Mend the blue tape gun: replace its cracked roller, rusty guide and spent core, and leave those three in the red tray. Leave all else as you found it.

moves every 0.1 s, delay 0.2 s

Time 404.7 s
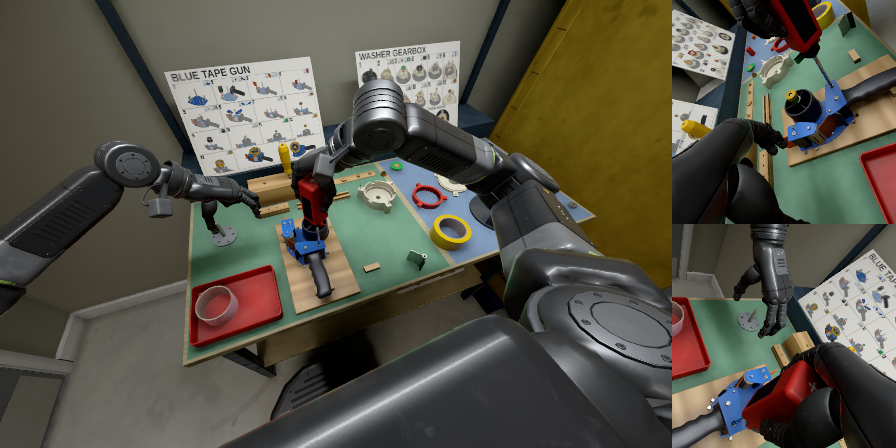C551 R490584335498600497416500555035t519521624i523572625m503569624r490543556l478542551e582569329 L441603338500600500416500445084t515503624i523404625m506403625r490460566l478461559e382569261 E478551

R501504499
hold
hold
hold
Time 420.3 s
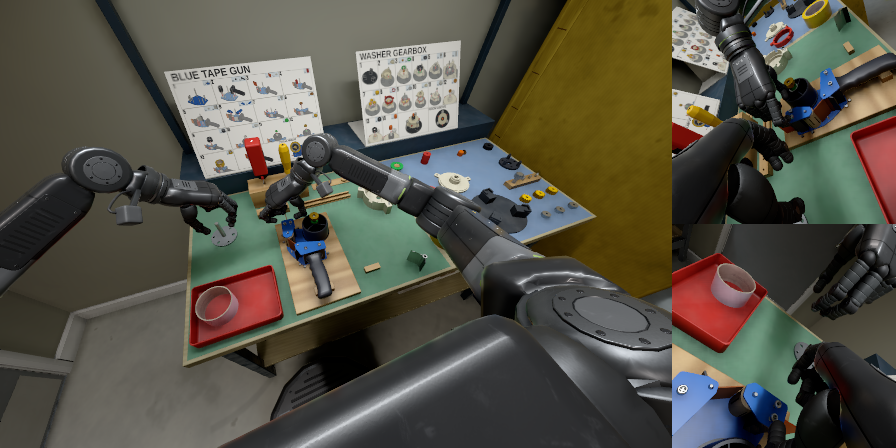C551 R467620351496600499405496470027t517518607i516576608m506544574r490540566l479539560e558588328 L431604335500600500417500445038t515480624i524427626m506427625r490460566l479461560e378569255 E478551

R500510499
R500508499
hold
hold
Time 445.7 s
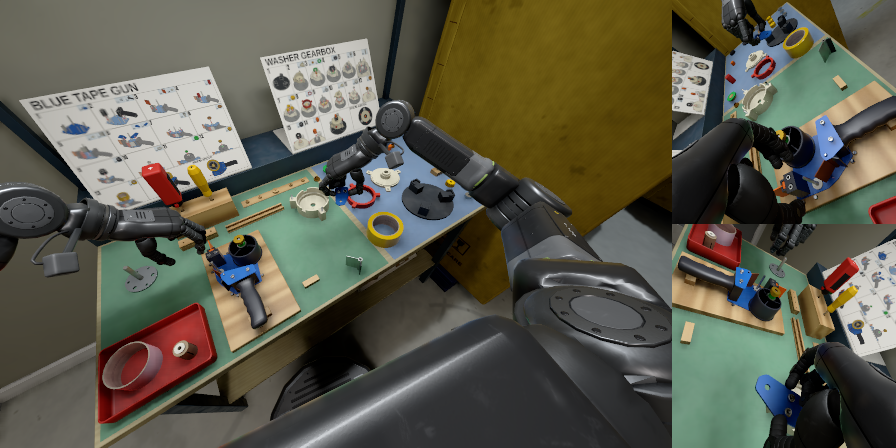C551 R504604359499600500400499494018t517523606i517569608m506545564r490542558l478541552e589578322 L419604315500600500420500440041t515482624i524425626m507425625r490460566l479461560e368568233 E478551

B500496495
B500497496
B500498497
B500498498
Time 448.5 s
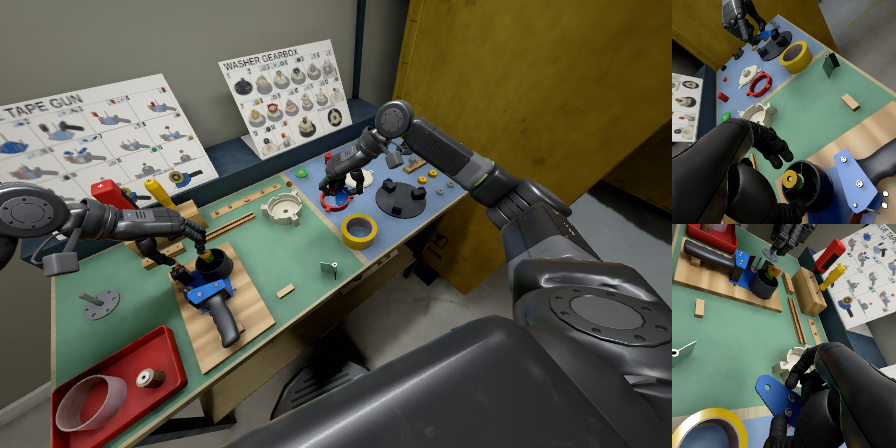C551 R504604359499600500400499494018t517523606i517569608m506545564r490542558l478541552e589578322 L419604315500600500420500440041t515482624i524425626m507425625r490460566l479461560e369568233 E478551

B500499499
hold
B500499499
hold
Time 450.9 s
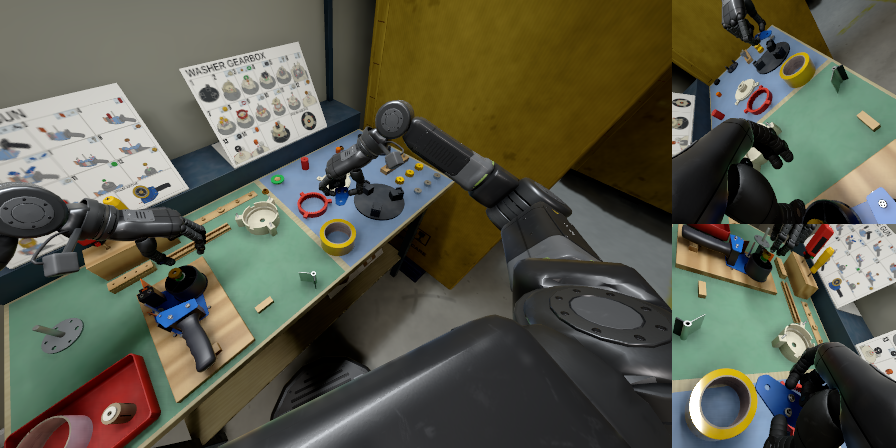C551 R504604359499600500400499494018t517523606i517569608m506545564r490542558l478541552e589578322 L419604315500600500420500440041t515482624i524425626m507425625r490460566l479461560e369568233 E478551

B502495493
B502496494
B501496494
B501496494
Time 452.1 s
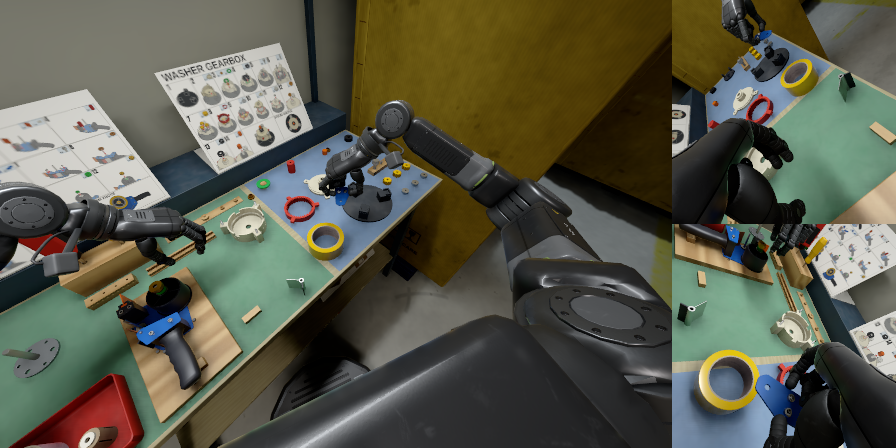C551 R504604359499600500400499494018t517523606i517569608m506545564r490542558l478541552e589578322 L420604315500600500420500440041t515482624i524425626m507425625r490460566l479461560e369568233 E478551

hold
B500499499
hold
B501499498
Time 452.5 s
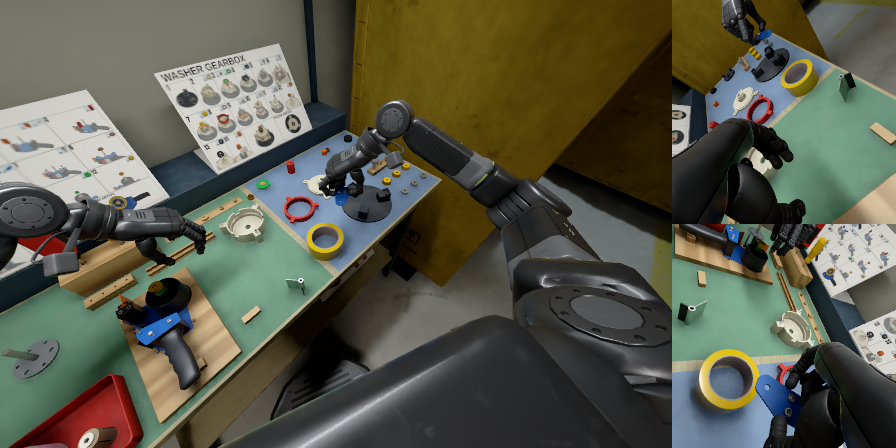C551 R505604359499600500400499494018t517523606i517569608m506545564r490542558l478541552e590578322 L419604315500600500420500440041t515482624i524425626m507425625r490460566l479461560e369568233 E478551

B501498497
B501497496
B501497496
B502497496
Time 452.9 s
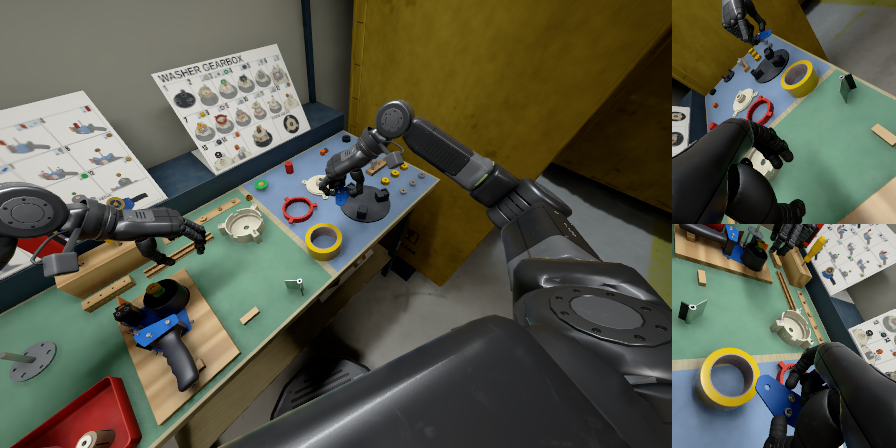C551 R505604359499600500400499494018t517523606i517569608m506545564r490542558l478541552e590578322 L419604315500600500420500440041t515482624i524425626m507425625r490460566l479461560e369568233 E478551

B502497495
B501496494
B501496494
B502496494
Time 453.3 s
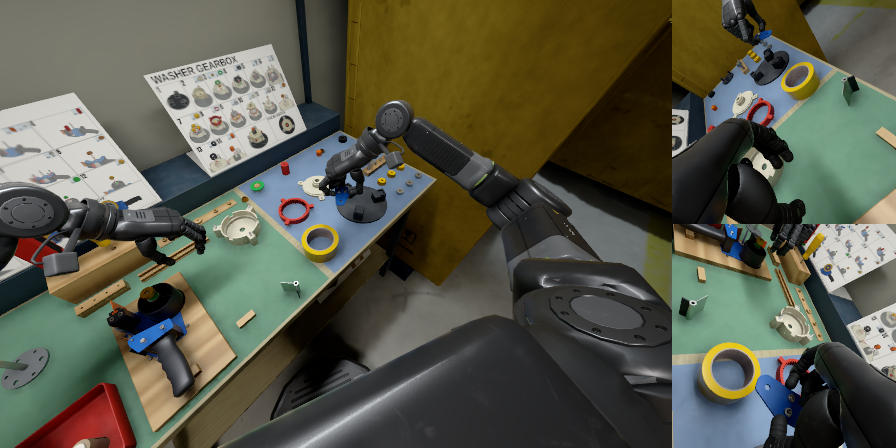C551 R504604359499600500400499494018t517523606i517569608m506545564r490542558l478541552e589578322 L419604315500600500420500440041t515482624i524425626m507425625r490460566l479461560e369568233 E478551

B502496493
B502495493
B502495493
B503495493
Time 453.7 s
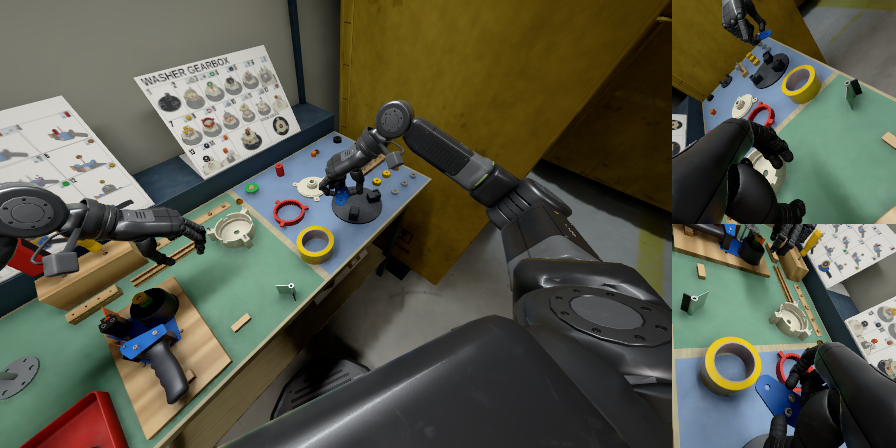C551 R505604359499600500400499494018t517523606i517569608m506545564r490542558l478541552e589578322 L419604315500600500420500440041t515482624i524425626m507425625r490460566l479461560e369568233 E478551

B502495492
B502494492
B502495492
B502495493
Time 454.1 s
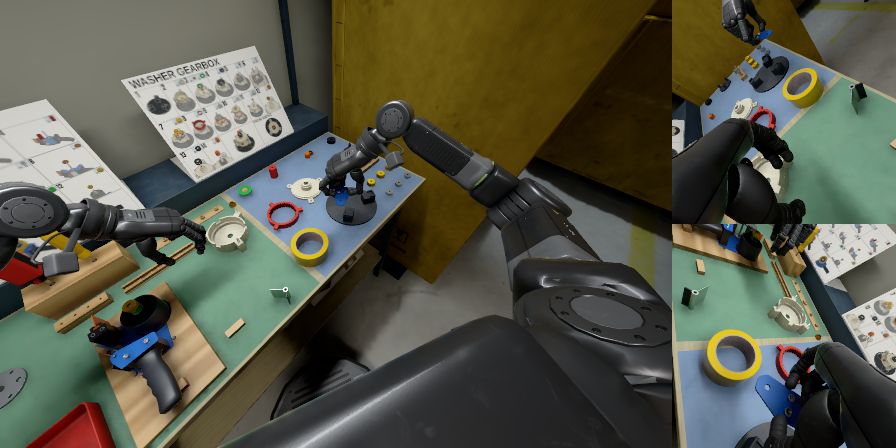C551 R505604359499600500400499494018t517523606i517569608m506545564r490542558l478541552e590578322 L419604315500600500420500440041t515482624i524425626m507425625r490460566l479461560e369568233 E478551

B502495493
B502495493
B502495493
B502495493
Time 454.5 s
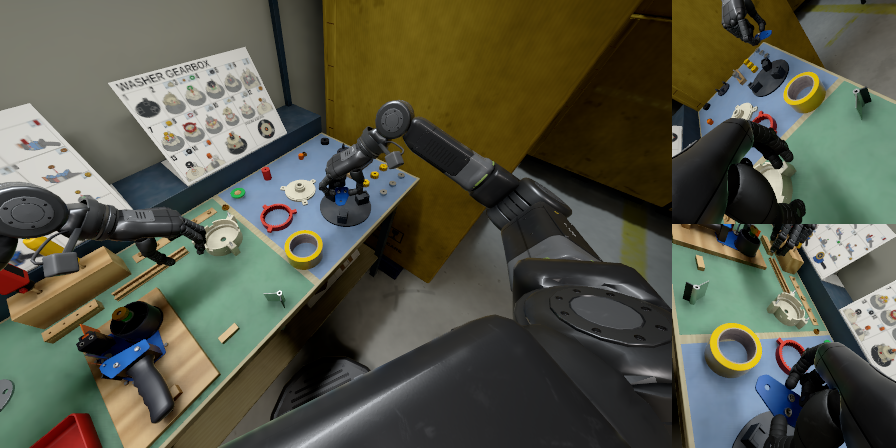C551 R505604359499600500400499494018t517523606i517569608m506545564r490542558l478541552e589578322 L419604315500600500420500440041t515482624i524425626m507425625r490460566l479461560e369568233 E478551

B502495493
B502496494
B502496494
B502497495
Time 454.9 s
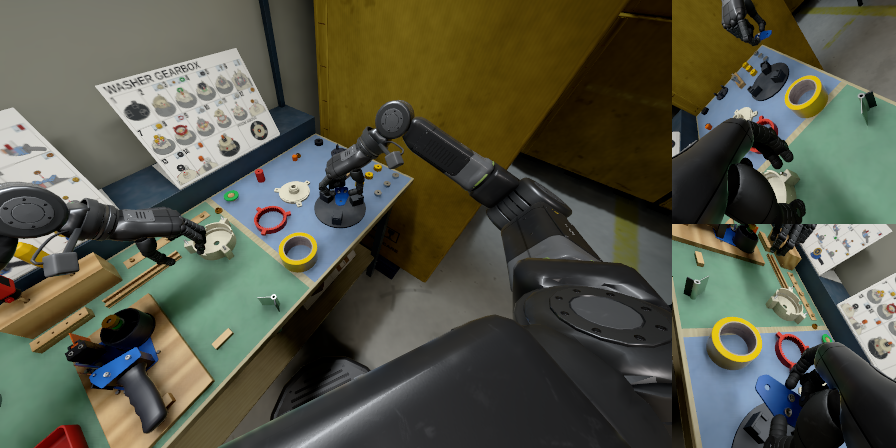C551 R504604359499600500400499494018t517523606i517569608m506545564r490542558l478541552e589578322 L419604315500600500420500440041t515482624i524425626m507425625r490460566l479461560e368568233 E478551

B501497495
B501497496
B501498496
B501498497
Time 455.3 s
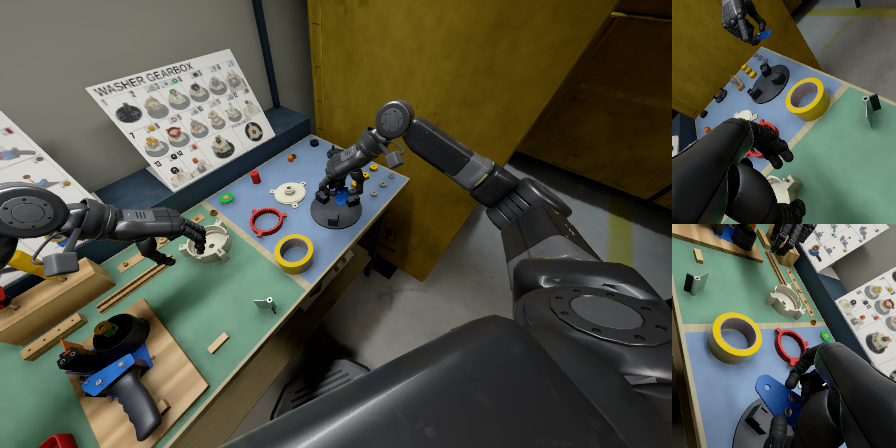C551 R505604359499600500400499494018t517523606i517569608m506545564r490542558l478541552e589578322 L420604315500600500420500440041t515482624i524425626m507425625r490460566l479461560e369568233 E478551

hold
B501499499
hold
hold
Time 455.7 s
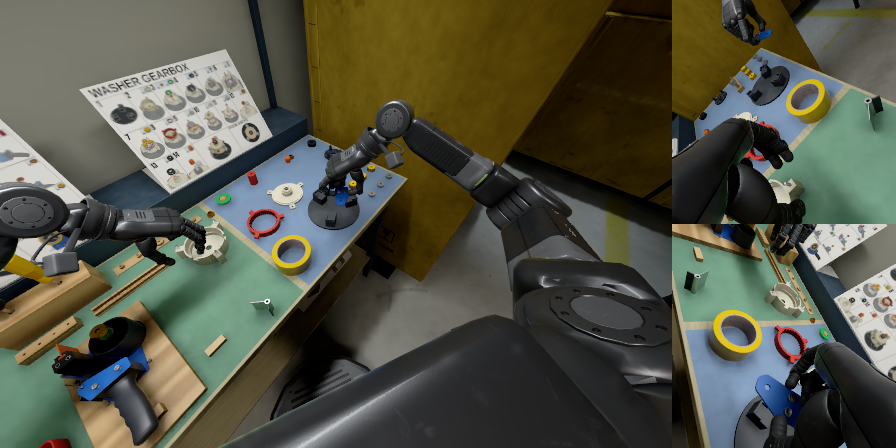C551 R504604359499600500400499494018t517523606i517569608m506545564r490542558l478541552e590578322 L419604315500600500420500440041t515482624i524425626m507425625r490460566l479461560e369568233 E478551

B500499499
B500499498
B500498497
B501497497
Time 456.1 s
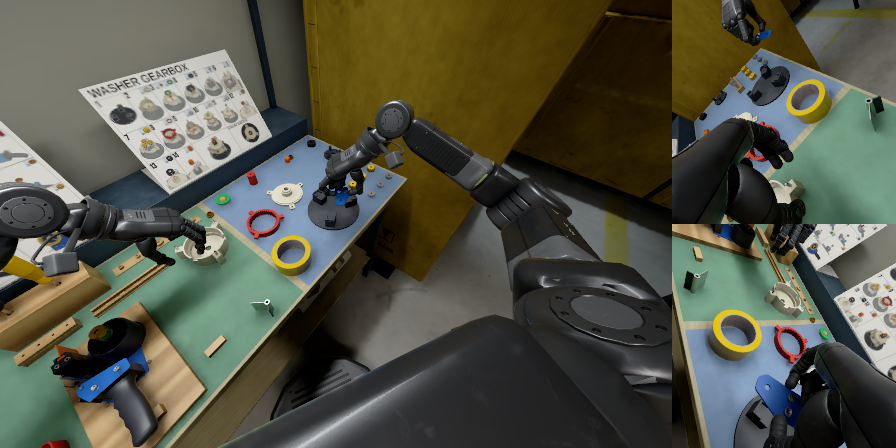C551 R505604359499600500400499494018t517523606i517569608m506545564r490542558l478541552e590578322 L420604315500600500420500440041t515482624i524425626m507425625r490460566l479461560e369568233 E478551

B502497496
B502497495
B502496494
B502495493
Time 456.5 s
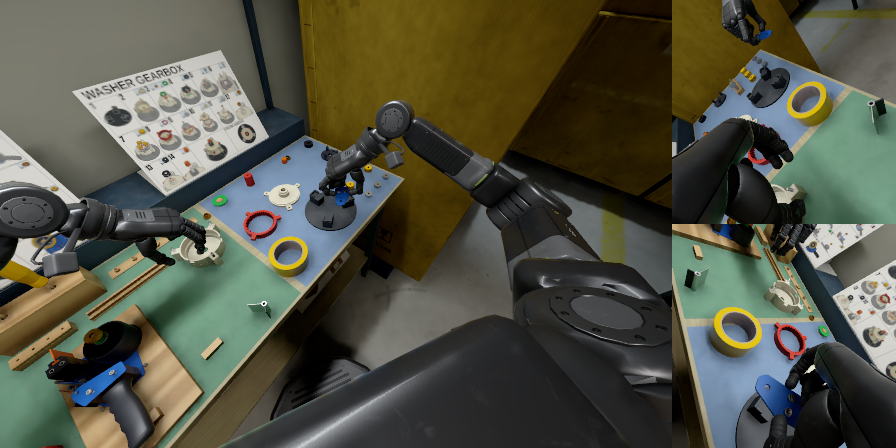C551 R504604359499600500400499494018t517523606i517569608m506545564r490542558l478541552e589578322 L419604315500600500420500440041t515482624i524425626m507425625r490460566l479461560e368568233 E478551

B502495493
B502495493
B502495493
B502495492
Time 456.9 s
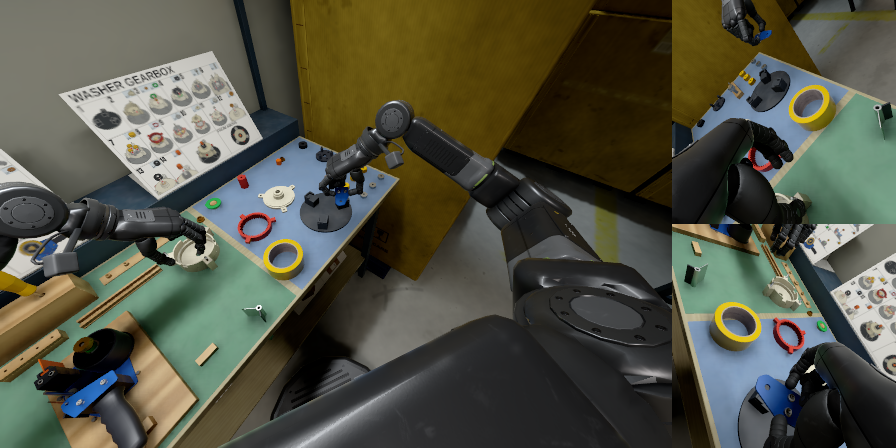C551 R504604359499600500400499494018t517523606i517569608m506545564r490542558l478541552e589578322 L419604315500600500420500440041t515482624i524425626m507425625r490460566l479461560e369568233 E478551

B502495493
B502495493
B502496494
B502496494
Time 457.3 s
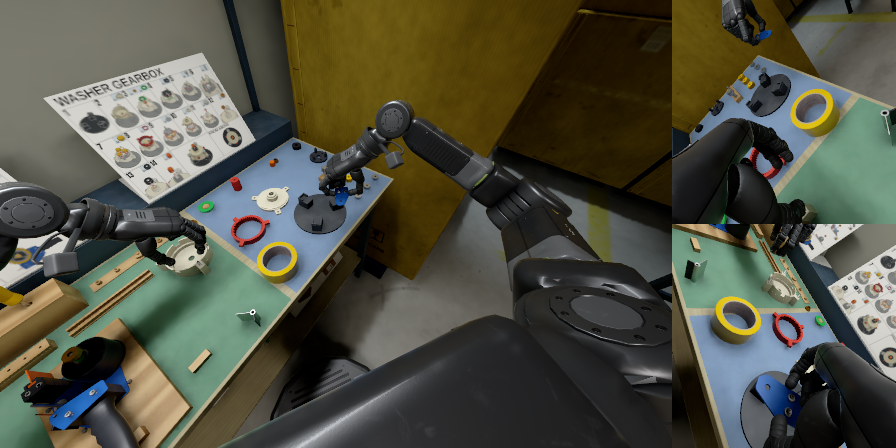C551 R505604359499600500400499494018t517523606i517569608m506545564r490542558l478541552e589578322 L419604315500600500420500440041t515482624i524425626m507425625r490460566l479461560e369568233 E478551

B501496494
B501497495
B501498496
B501498497
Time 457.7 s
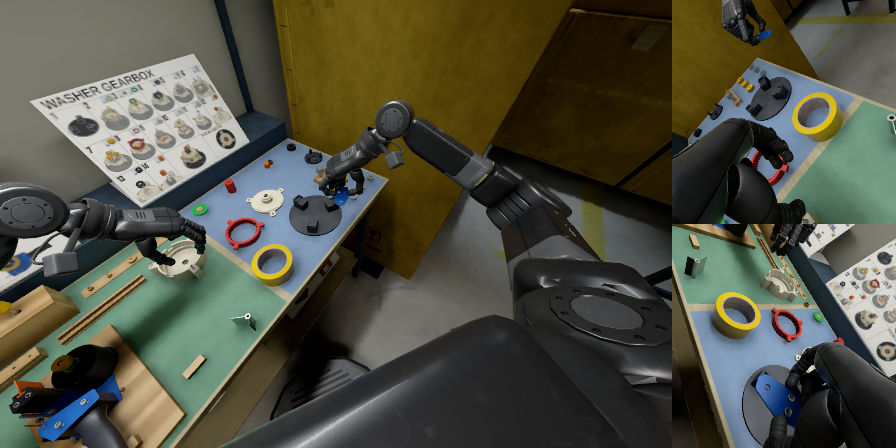C551 R505604359499600500400499494018t517523606i517569608m506545564r490542558l478541552e589578322 L420604315500600500420500440041t515482624i524425626m507425625r490460566l479461560e369568233 E478551

hold
hold
B503496494
B510488479
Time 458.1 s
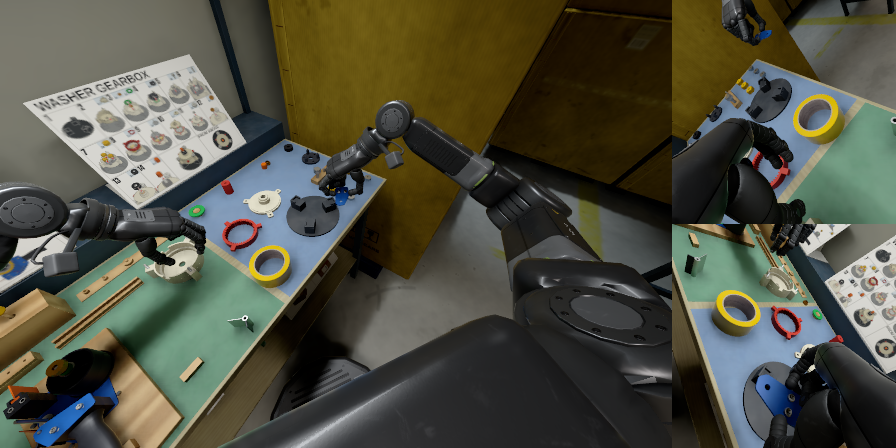C551 R504604359499600500400499494018t517523606i517569608m506545564r490542558l478541552e590578322 L419604315500600500420500440041t515482624i524425626m507425625r490460566l479461560e369568233 E478551

B518478461
L504500504500500500500 B525470446
B530464437
B532461433
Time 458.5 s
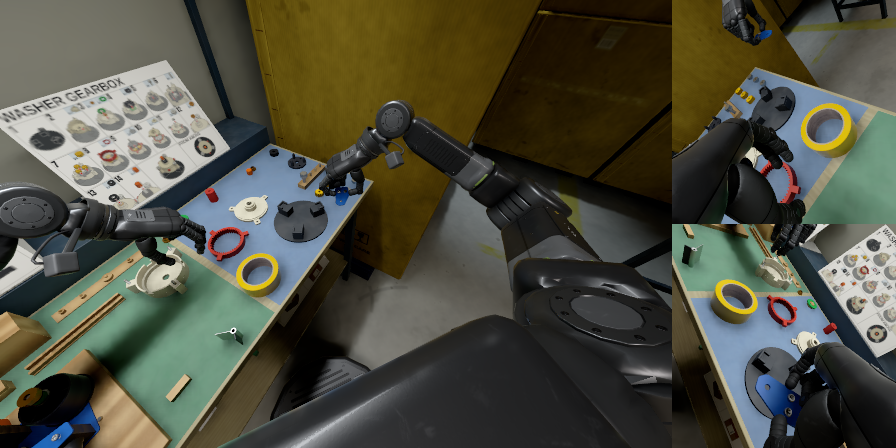C550 R505603360500600501400500494018t517523606i517569608m506545564r490542558l478541552e588578324 L420604316500600501420501440041t515482624i524425626m507425625r490460566l479461560e369568231 E478551

B530462435
B526468443
B520475456
B512486474
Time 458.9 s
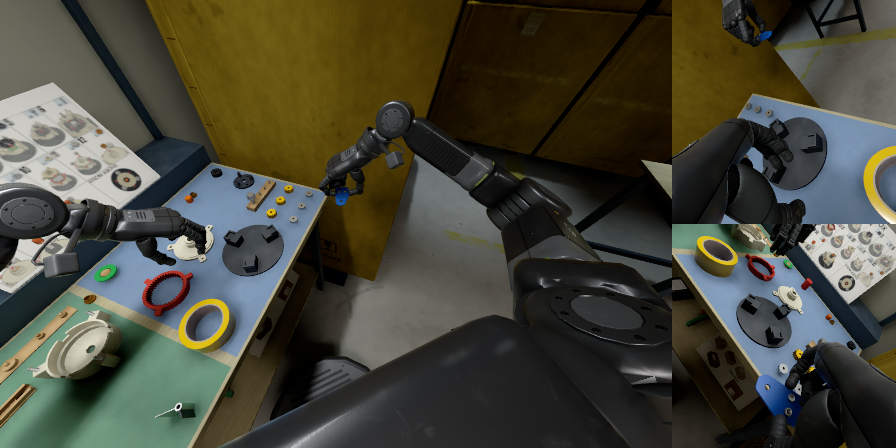C551 R505604358499600500400499494018t517523606i517569608m506545564r490542558l478541552e587578320 L420604315500600500420500440041t515482624i524425626m507425625r490460566l479461560e368568226 E478551

hold
hold
hold
L500499501
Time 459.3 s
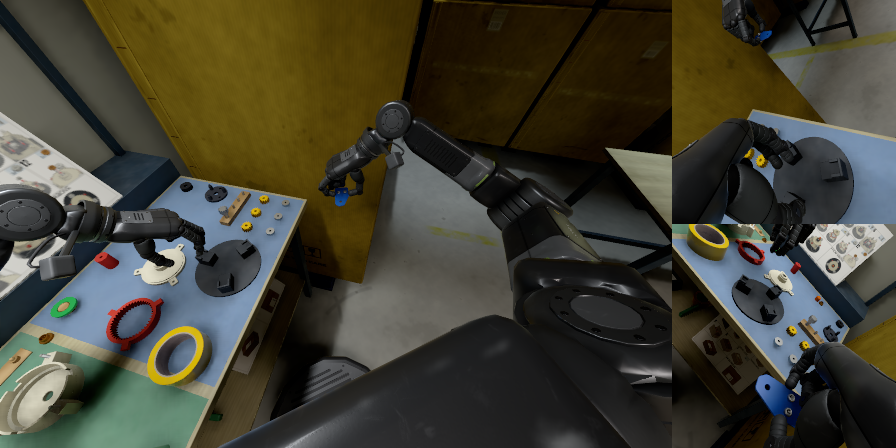C551 R504604358499600500400499494018t517523606i517569608m506545564r490542558l478541552e589578321 L419604314500600500420500440041t515482624i524425626m507425625r490460566l479461560e367568231 E478551

hold
hold
hold
hold
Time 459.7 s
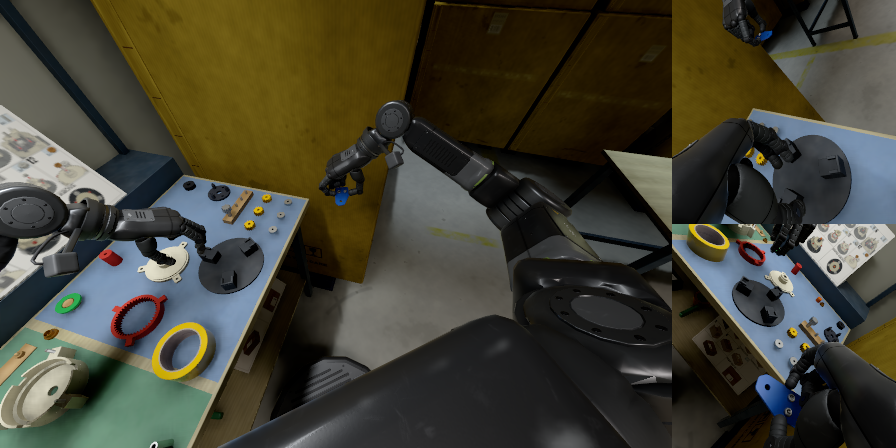C551 R505604359499600500400499494018t517523606i517569608m506545564r490542558l478541552e590578322 L420604315500600500420500440041t515482624i524425626m507425625r490460566l479461560e369568233 E478551

hold
hold
hold
L492501501500498500500
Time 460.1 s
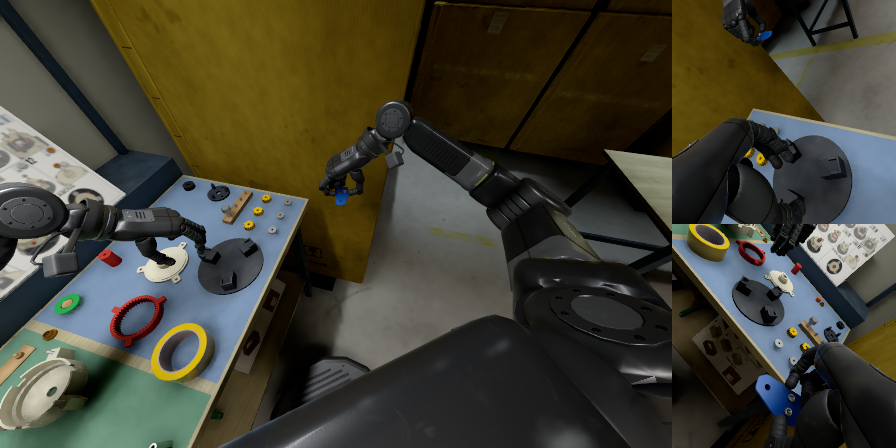C551 R505604359499600500400499494018t517523606i517569608m506545564r490542558l478541552e590578322 L420604315500600500420500440041t515482624i524425626m507425625r490460566l479461560e369568233 E478551

L483502503500496500500
L472504505500493500500
L465506506500491500500
L457508507500489500500
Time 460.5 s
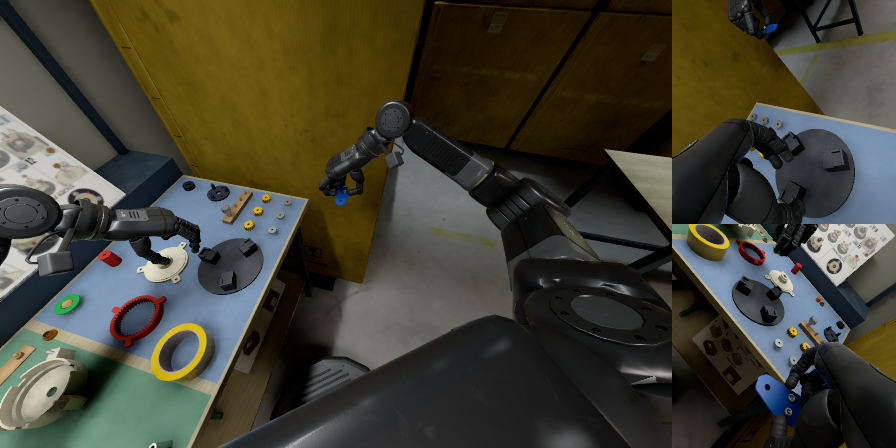C551 R504604359499600500400499494018t517523606i517569608m506545564r490542558l478541552e589578322 L415604316500600500422500437041t515482624i524425626m507425625r490460566l479461560e368568232 E478551

L452508509500488500500
L450508510500488500500
L449508510500487501500
L450509509501487501500
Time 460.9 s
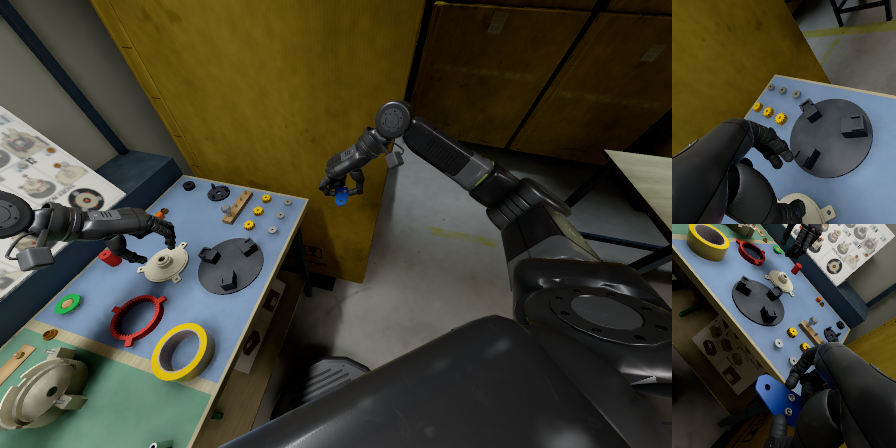C551 R505604359499600500400499494018t517523606i517569608m506545564r490542558l478541552e590578322 L397608320501600500433500426041t515482624i524425626m507425625r490460566l479461560e368568229 E478551

L449508509501487501500
L450508509500487501500e501499506
L450508511500487501500e502498511
L451508511500488501500e503499515
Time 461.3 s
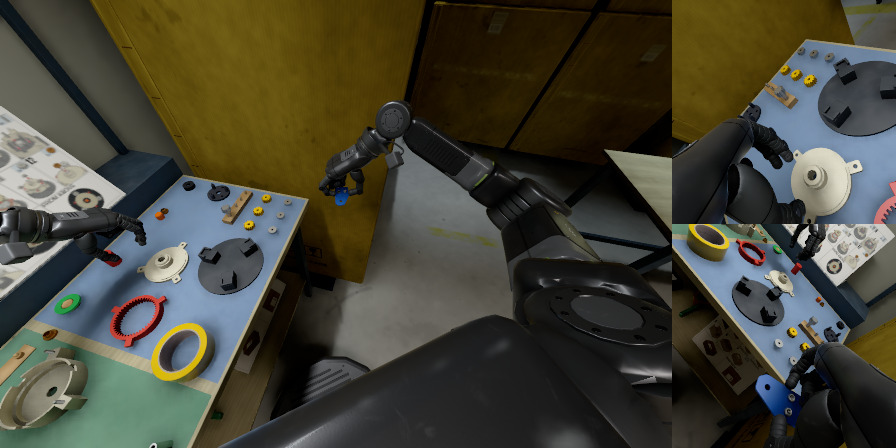C551 R505604359499600500400499494018t517523606i517569608m506545564r490542558l478541552e590578322 L376612325500600500448500415041t515482624i524425626m507425625r490460566l479461560e368569228 E478551

L451508510500488500500
L455508509500489500500
L461509508501490501500
L472512506501492501500
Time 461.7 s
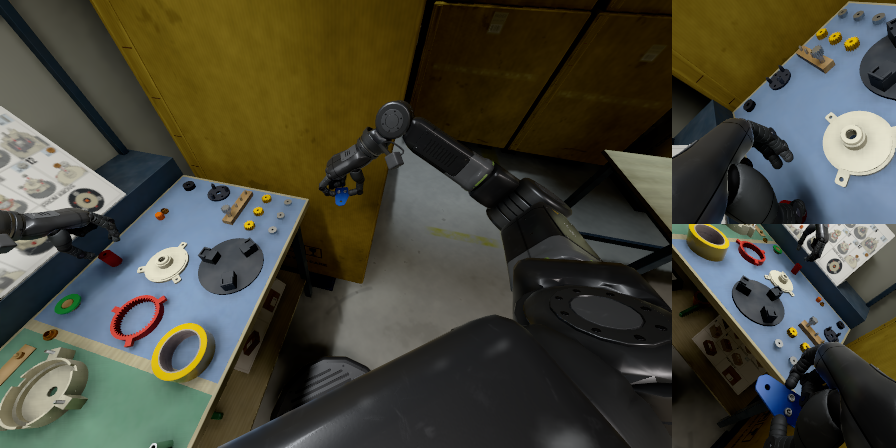C551 R505604359499600500400499494018t517523606i517569608m506545564r490542558l478541552e590578322 L355616329501600500464500407041t515482624i524425626m507425625r490460566l479461560e369569234 E478551

L483513503500495501500
L494509501500498501500
hold
hold
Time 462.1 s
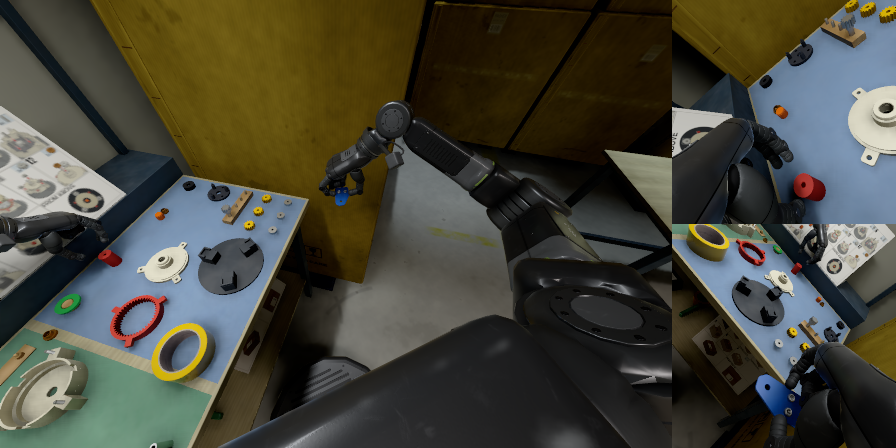C551 R505604359499600500400499494018t517523606i517569608m506545564r490542558l478541552e590578322 L344621331501600500473500404041t515482624i524425626m507425625r490460566l479461560e372570241 E478551

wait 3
L501498500
hold
L501498500
hold
hold
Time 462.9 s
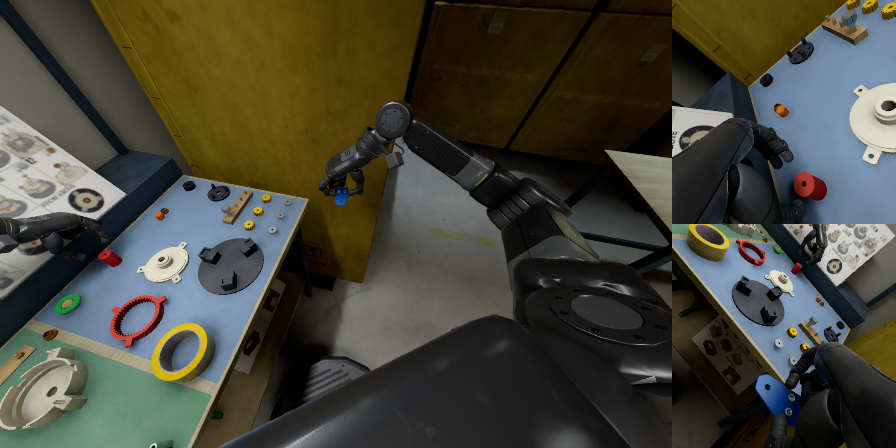C551 R505604359499600500400499494018t517523606i517569608m506545564r490542558l478541552e590578322 L344622331500600500473500404041t515482624i524425626m507425625r490460566l479461560e372570242 E478551

L502506500
L502514500
L502519500
L502518500
L502517500
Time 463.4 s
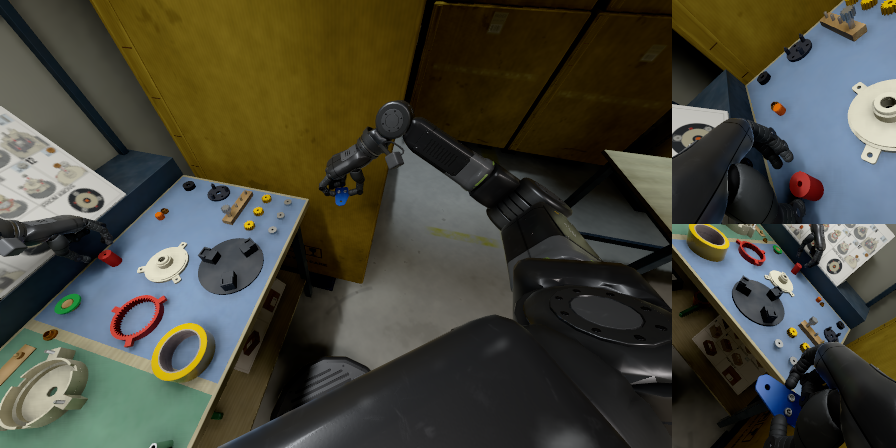C551 R505604359499600500400499494018t517523606i517569608m506545564r490542558l478541552e590578322 L344626332500600500473500404041t515482624i524425626m507425625r490460566l479461560e373572242 E478551

L502514500
L502509500
hold
hold
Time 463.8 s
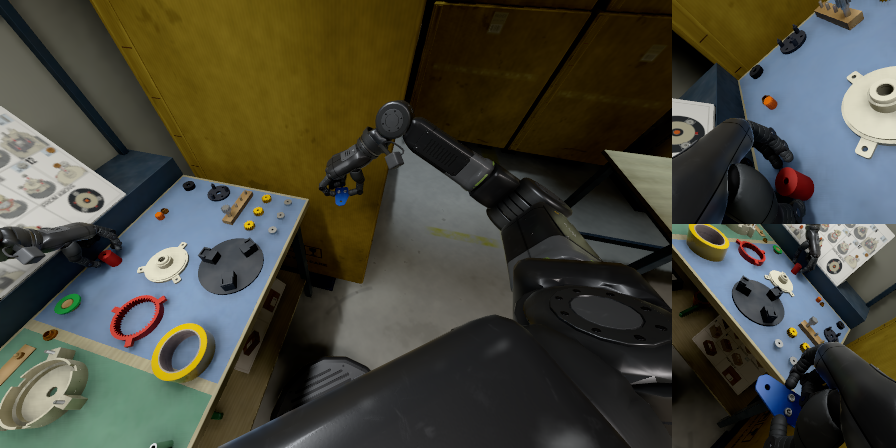C551 R505604359499600500400499494018t517523606i517569608m506545564r490542558l478541552e590578322 L345633332500600500473500404041t515482624i524425626m507425625r490460566l479461560e374575244 E478551

Lt500497500i500503500m500503500
Lt500495500i500506500m500505500
Lt500495500m500505500
Lt500496500i500506500m500505500
Lt500496500i500506500m500505500
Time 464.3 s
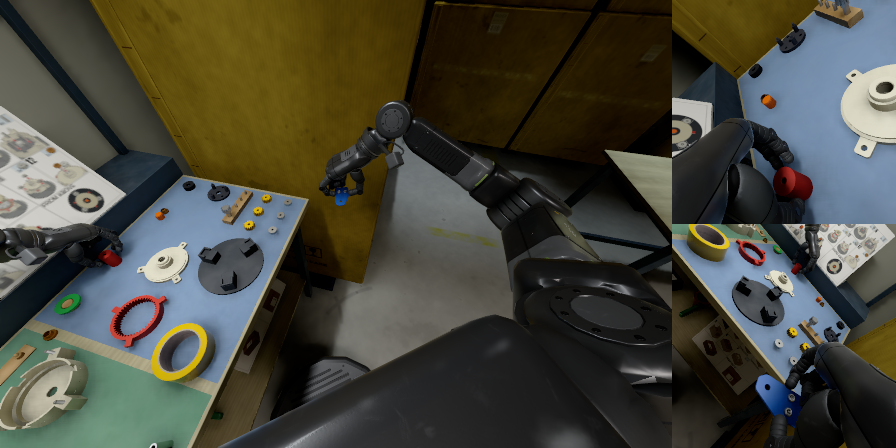C551 R505604359499600500400499494018t517523606i517569608m506545564r490542558l478541552e590578322 L345633332500600500473500404037t515479624i524428626m507427625r490460566l479461560e375575244 E478551

Lt500496500i500506500m500505500
Lt500496500i499506500m500505500
Lt500501500m500505500
Lt500496499i499502499m500502499
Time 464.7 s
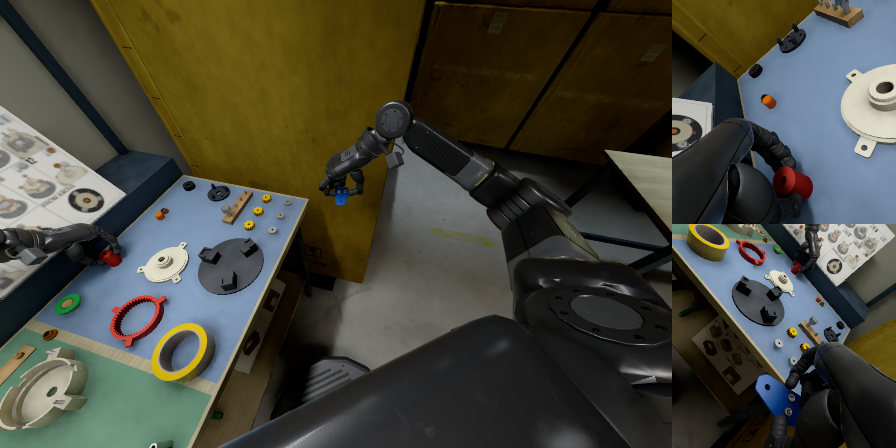C551 R505604359499600500400499494018t517523606i517569608m506545564r490542558l478541552e590578322 L345633332500600500473500404027t515475624i524435626m507433625r490460566l479461560e375575244 E478551

Lt501489497i499504498m500503498r500500498l500500498
Lt502482496i499506498m499504498r500500497l501500497
Lt502482496i499507498m499506498
Lt501484496i499508497m500507497r500500497l501499497
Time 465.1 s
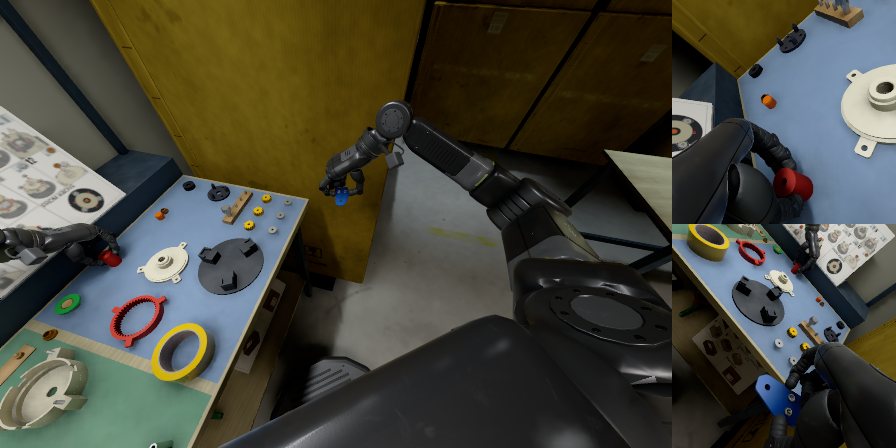C551 R505604359499600500400499494018t517523606i517569608m506545564r490542558l478541552e590578322 L345633332500600500473500404024t515475624i524437625m507436625r490459566l478461559e374575244 E478551

Li499510497m500508497r500500497
Ll500500498
Lr500500497l500500498
hold
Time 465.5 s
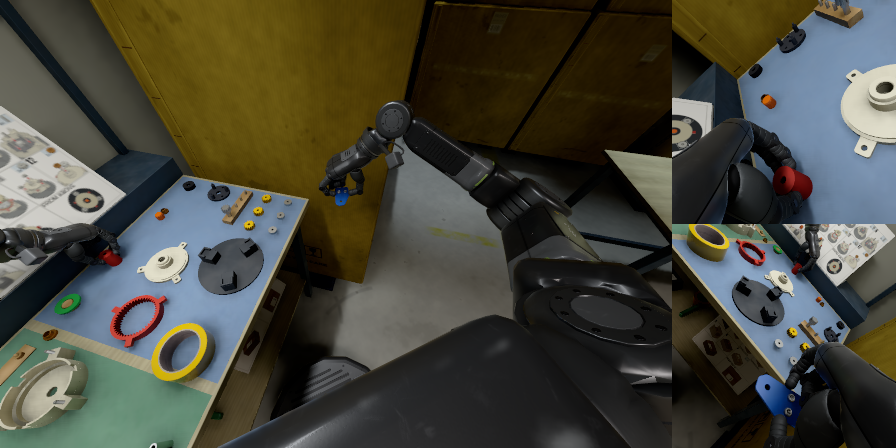C551 R505604359499600500400499494018t517523606i517569608m506545564r490542558l478541552e590578322 L345633332500600500473500404022t515473624i524437625m506435625r490460562l479460555e375575244 E478551

L501496499i498509498r500499497l500499498
L501486499
L501474499
L501466499r500499498l500499498
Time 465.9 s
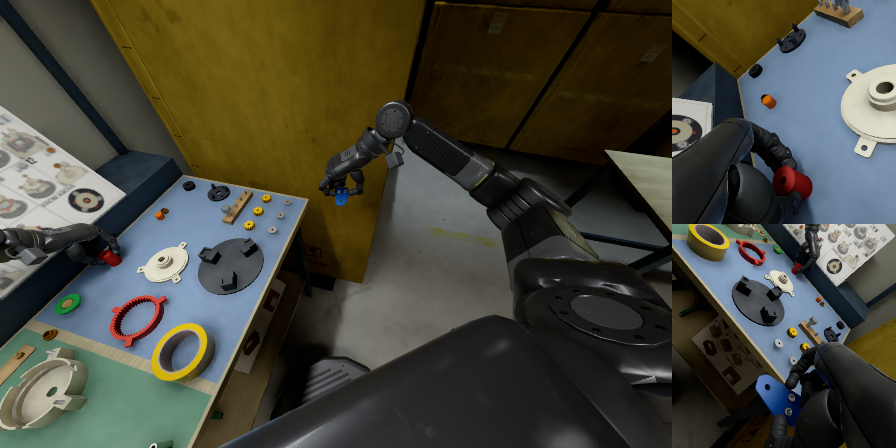C551 R505604359499600500400499494018t517523606i517569608m506545564r490542558l478541552e590578322 L345633332500600500473500404022t515473624i524437625m506435625r490460559l479460554e374575244 E478551

L505464500500501500500e493483497
L517469501500506500500
L533477502500511500500r499499499
L546485503499515500500
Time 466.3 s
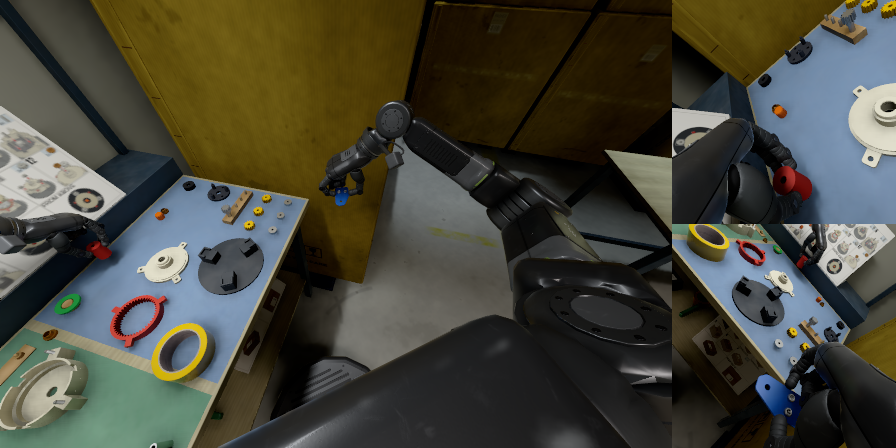C551 R505604359499600500400499494018t517523606i517569608m506545564r490542558l478541552e590578322 L345623332500600500473500404022t515473624i524437626m506435625r490458557l478459551e372570242 E478551

L553488505500517500500
L556490505500519499500
L557490505500519499500
L556490505500519500500e504500511
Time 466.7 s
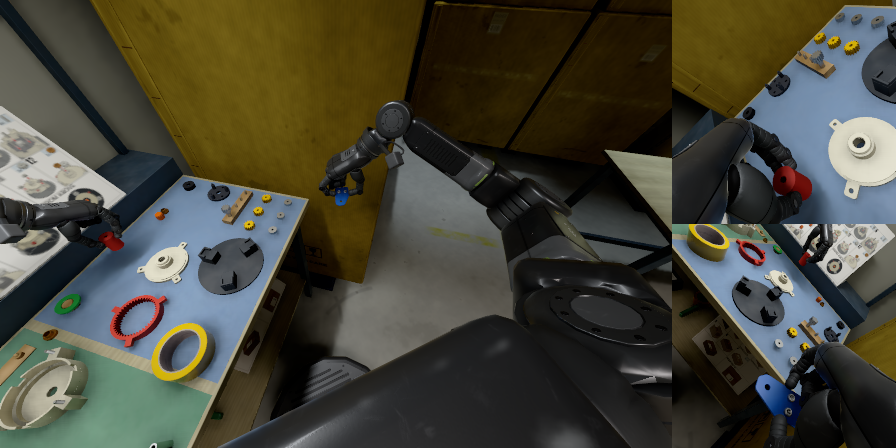C551 R505604359499600500400499494018t517523606i517569608m506545564r490542558l478541552e590578322 L362614334499600500455500411022t515473624i524437626m506435625r490458556l478458551e371569240 E478551

L556490505500519500500e505499514
L557490504500519499500e507500517
L556490504500519499500e509501520
L556491505500519500500e511501522
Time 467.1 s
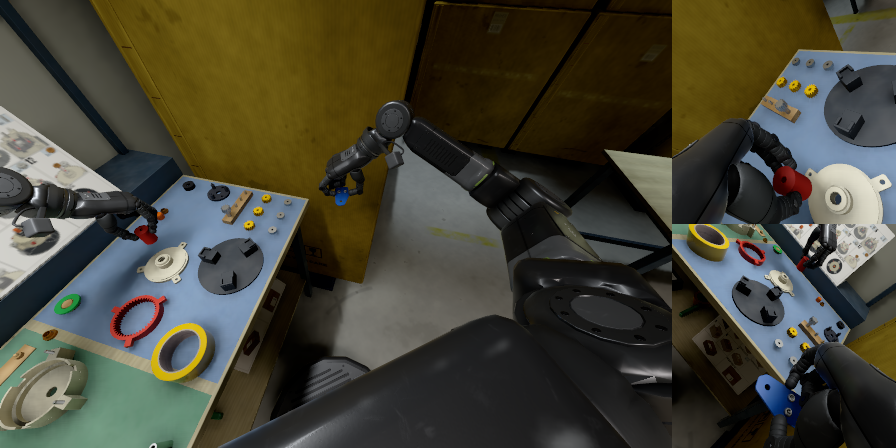C551 R505604359499600500400499494018t517523606i517569608m506545564r490542558l478541552e590578322 L385610336499600500432500426022t515473624i524437626m506435625r490458556l478458551e373569244 E478551

L556491505500518500500e513502525
L556490505500518499500e515500527
L556490504500519499500
L556490504500519500500
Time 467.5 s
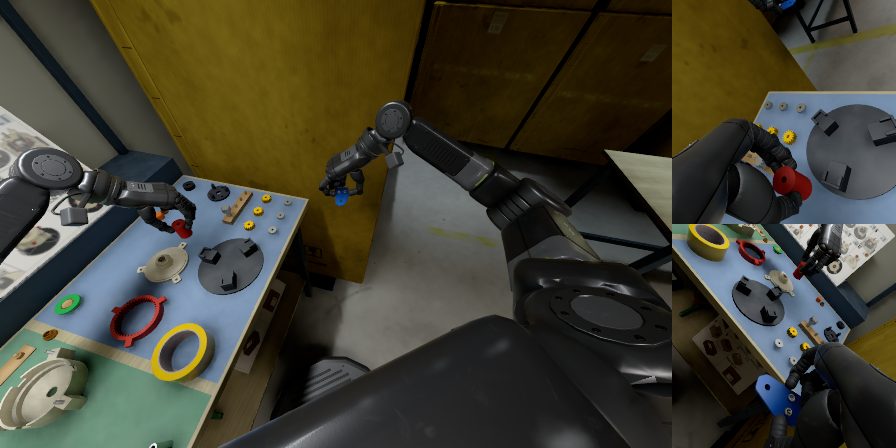C551 R505604359499600500400499494018t517523606i517569608m506545564r490542558l478541552e590578322 L405608338499600500417500444022t515473624i524437626m506435625r490458556l478458551e377570252 E478551

L555490504500519500500
L555490505500518500500
L555491504500518499500
L552491504500517499500e529494531
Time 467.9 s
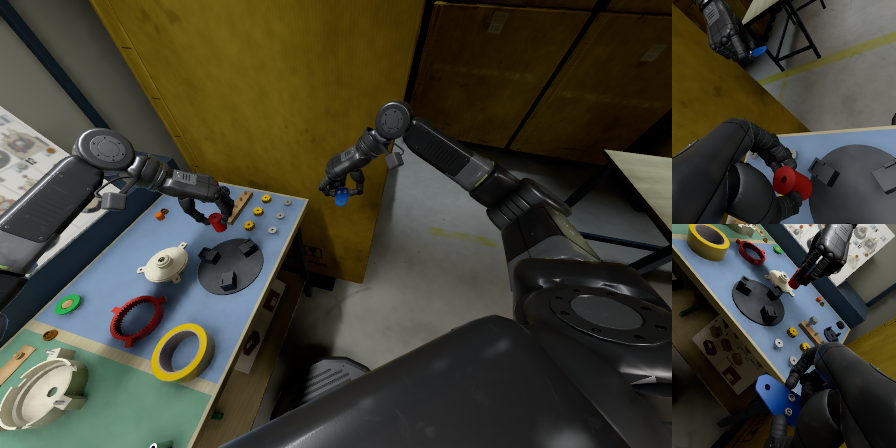C551 R505604359499600500400499494018t517523606i517569608m506545564r490542558l478541552e590578322 L431604340500600500404500471022t515473624i524437626m506435625r490458556l478458551e385570264 E478551

L547491503500516500500e529492529
L537493502500513500500e524492522
L528494501501509500500e519495516
L519496501501507500500e515498511
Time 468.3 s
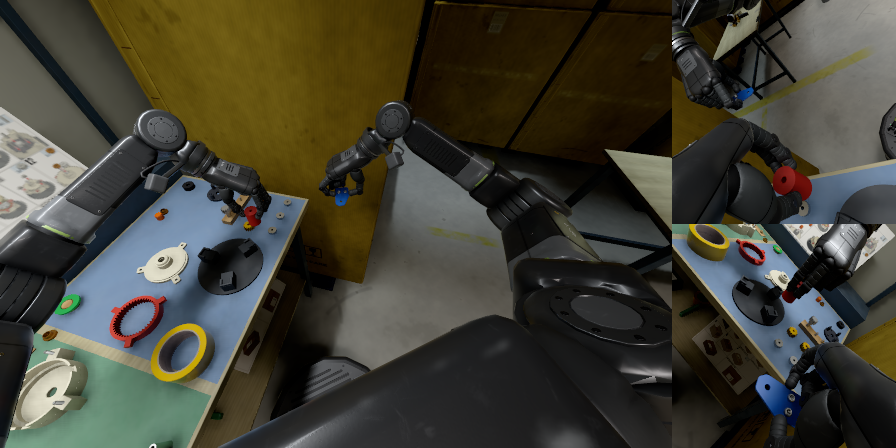C551 R504604359499600500400499494018t517523606i517569608m506545564r490542558l478541552e589578322 L452600342500600500400500496022t515473624i524437626m506435625r490458556l478458551e396568276 E478551

L514496500500505500500
L508497499500503499500
L503498499
hold
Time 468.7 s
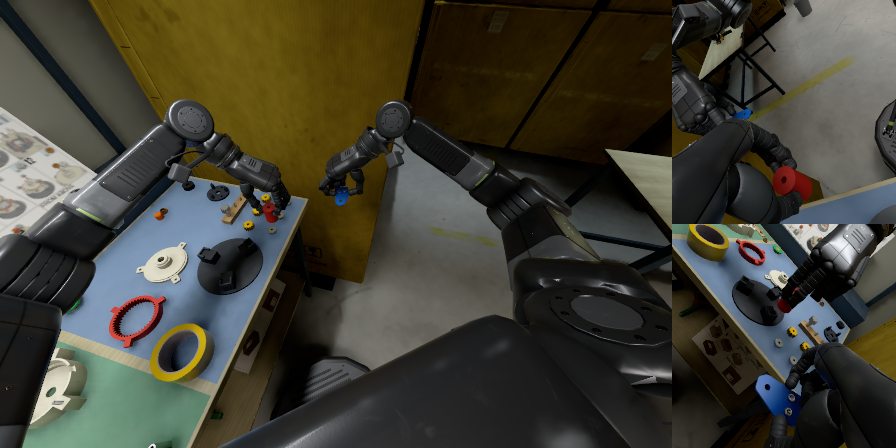C551 R504604359499600500400499494018t517523606i517569608m506545564r490542558l478541552e589578322 L462599343500600500400500507022t515473624i524437626m506435625r490458556l478458551e403566282 E478551

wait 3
L499499498
hold
L498499498
hold
